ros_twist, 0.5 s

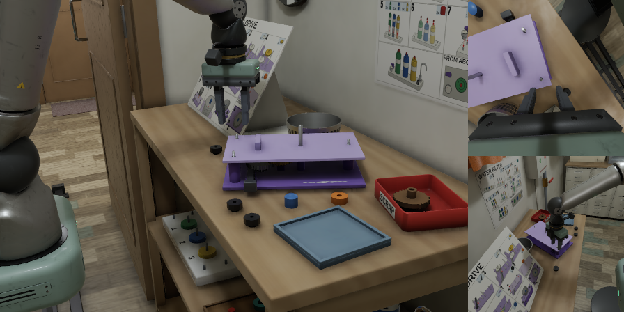R 489 46 903, 0 0 -100, -80 60 0, 40. Base. Camera 128 -935 1214, 32 88 -35, 93 -36 -5

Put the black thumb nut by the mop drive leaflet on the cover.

twist: {linear: {x: -0.031, y: 0.145, z: -0.097}, angular: {x: 0.01, y: 0.00, z: -0.35}}
gripper: {position: 0.040}
cmd_vel: {linear: {x: 0.000, y: 0.000}, angular: {z: 0.000}}
